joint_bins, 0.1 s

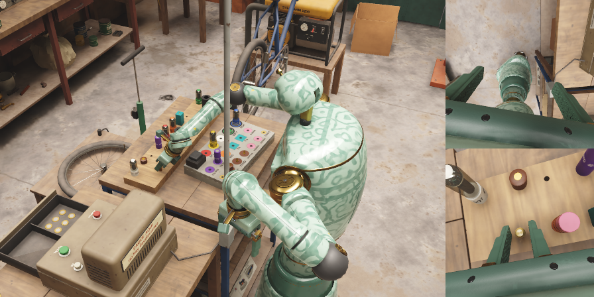R joints 96 8 -111 71 -138 73 64, 637 -45 62, 53 -7 -84, -14 -99 0, 28. L joints 84 126 -37 131 -118 153 -163, 153 452 334, 0 -1 -100, 90 -43 0, 110. Torso joints 346. Base. Camera -83 1302 1390, 24 -73 -64, -95 -31 0

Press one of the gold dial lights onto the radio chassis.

128 128 128 127 128 128 128 66 128 128 128 128 128 128 128 255 128 128 128 128
